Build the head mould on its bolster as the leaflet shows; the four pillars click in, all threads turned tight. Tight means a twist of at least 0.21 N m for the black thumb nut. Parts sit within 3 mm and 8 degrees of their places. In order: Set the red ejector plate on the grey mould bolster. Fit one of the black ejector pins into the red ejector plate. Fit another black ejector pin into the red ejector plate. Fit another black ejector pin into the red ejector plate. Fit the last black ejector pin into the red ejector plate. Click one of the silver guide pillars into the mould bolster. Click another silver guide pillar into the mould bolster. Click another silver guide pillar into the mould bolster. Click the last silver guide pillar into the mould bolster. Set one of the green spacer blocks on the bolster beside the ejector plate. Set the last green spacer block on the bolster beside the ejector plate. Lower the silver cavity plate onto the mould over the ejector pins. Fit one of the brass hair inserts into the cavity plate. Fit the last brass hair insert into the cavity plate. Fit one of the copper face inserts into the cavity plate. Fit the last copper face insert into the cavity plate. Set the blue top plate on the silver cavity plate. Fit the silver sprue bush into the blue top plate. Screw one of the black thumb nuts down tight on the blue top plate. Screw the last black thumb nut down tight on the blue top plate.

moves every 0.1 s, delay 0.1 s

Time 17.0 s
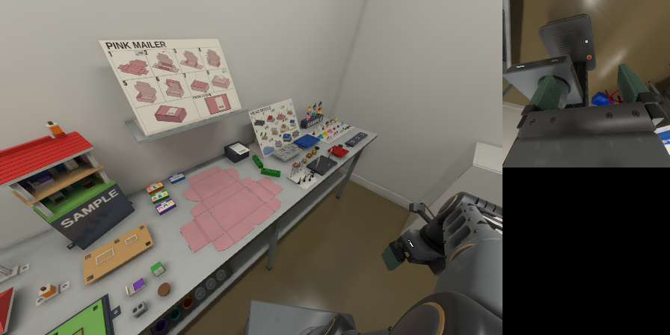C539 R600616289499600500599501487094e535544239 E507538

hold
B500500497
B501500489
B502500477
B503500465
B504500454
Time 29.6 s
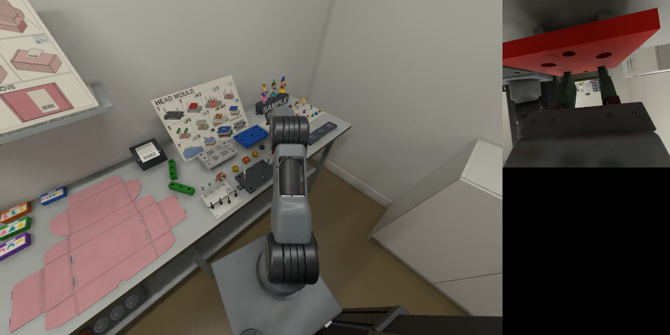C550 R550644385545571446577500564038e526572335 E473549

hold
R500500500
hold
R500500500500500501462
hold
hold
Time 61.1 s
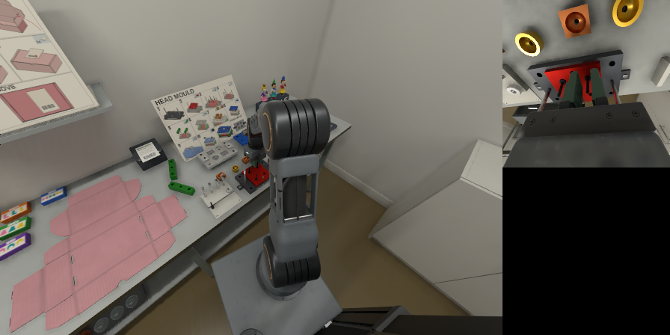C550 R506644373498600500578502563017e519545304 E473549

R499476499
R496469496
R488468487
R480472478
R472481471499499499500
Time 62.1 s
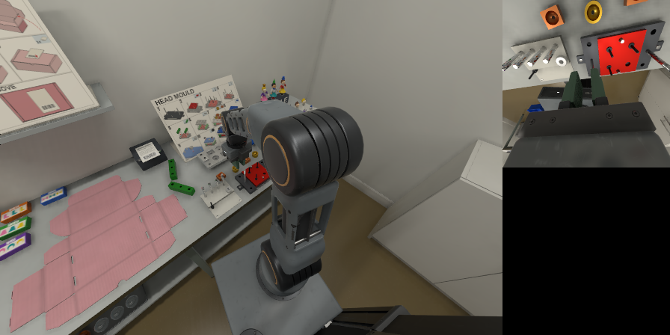C550 R487625353500600500577500563017e519539283 E473549

R466506463
R466508464
R467513465
R469517467
R476521475
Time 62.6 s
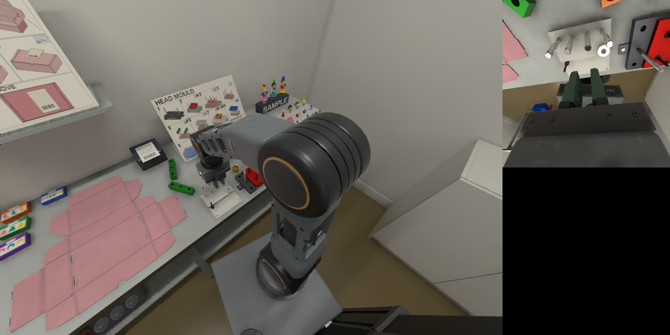C550 R469629333500600500577500563017e518538278 E473549

R485524483
R492520492
R497513497
R499506499
hold
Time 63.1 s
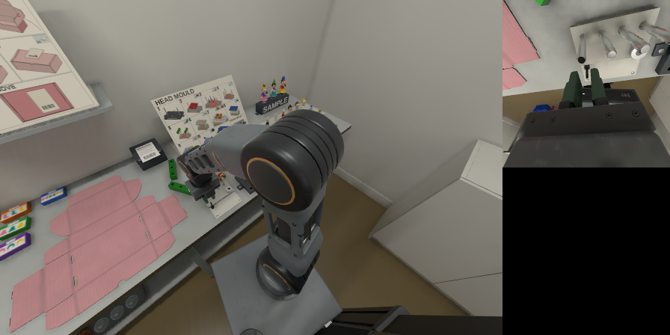C550 R461639325500600499577500563017e513539280 E473549

R500501500
hold
hold
hold
R500503500
R500508500
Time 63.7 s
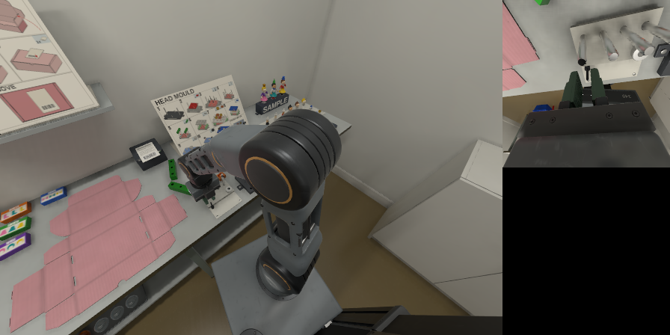C550 R461640325500600499577501563017e513539281 E473549

R500513500
R500515500
R500512500
R500507500
R500503500
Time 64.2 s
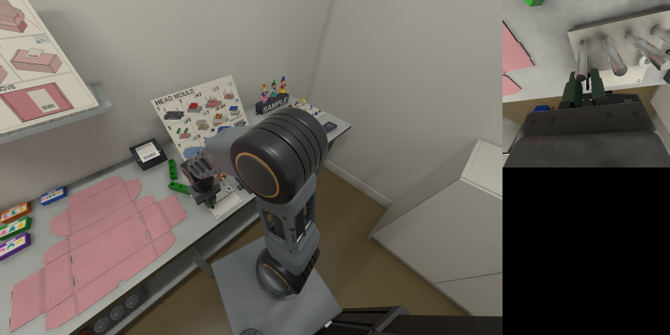C550 R461646325500600499577501563017e510540283 E473549

hold
hold
R500500500501500500483
hold
hold
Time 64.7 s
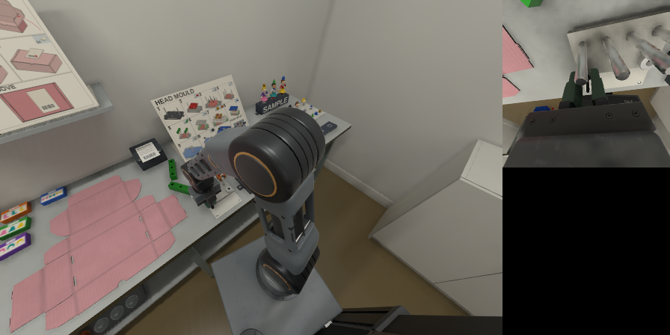C550 R461647325500600500577500563017e509540284 E473549

hold
hold
hold
hold
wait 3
R500493500
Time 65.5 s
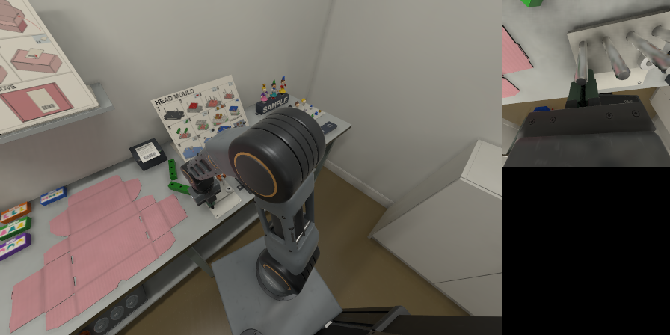C550 R461646325500600500577500563004e510540283 E473549

R501485500
R504473500
R509464500
R522462499
R535466500
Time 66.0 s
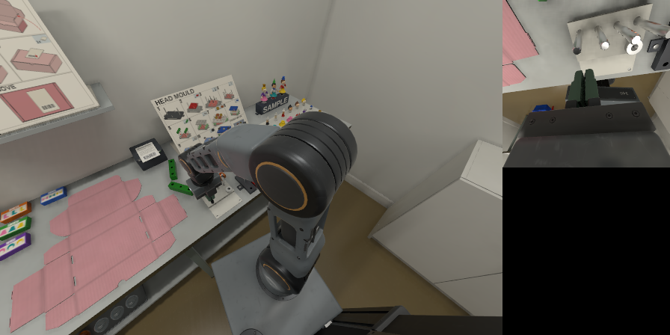C550 R464633325500600500577500563004e516538278 E473549

R545476505
R548485512
R548491520
R546496527
R543500534
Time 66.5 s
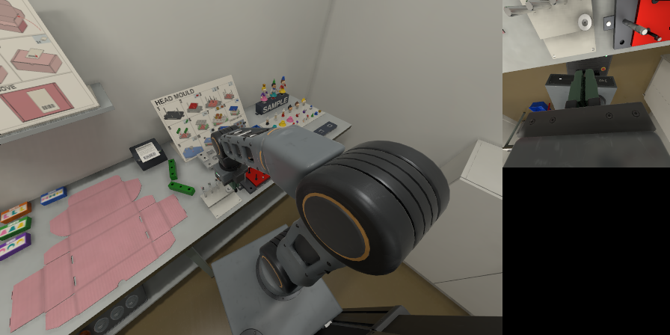C550 R488623331499600500577501563004e528538265 E473549

R539502538
R535504542
R532508544
R528514545
R524520542
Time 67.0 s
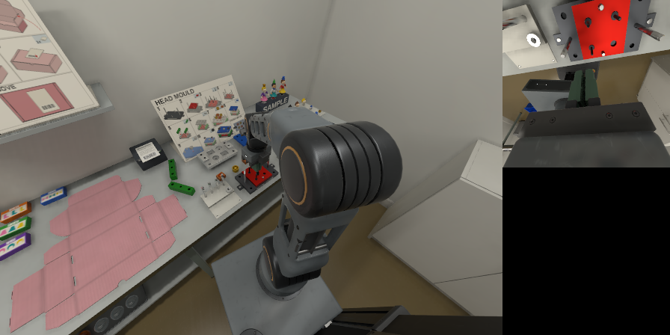C550 R507625352499600499577501563004e524538275 E473549

R517526531
R510529520
R505525510
R502517503
R500508500
